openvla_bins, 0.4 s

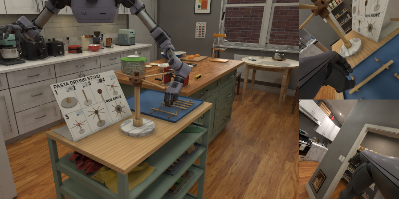R -700 -284 1200, 10 94 -31, -9 -31 -95, 96, tips 15 -12 123, 26 105 124, 5 106 125, -16 106 122, -40 102 103. L 121 27 1418, -2 93 36, 62 -27 74, 20, tips 15 -30 125, 22 -65 125, 5 -64 125, -11 -40 66, -27 -37 59. Base. Camera 592, 0 -94 -34

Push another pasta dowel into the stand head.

128 128 128 128 128 128 255 128 128 128 128 128 128 128 128 128 128 128 128 128 128 128 128 162 149 126 127 123 52 128 128 128 128 128 128 128 128 128 128 128 128 128 128 128 128 128 128
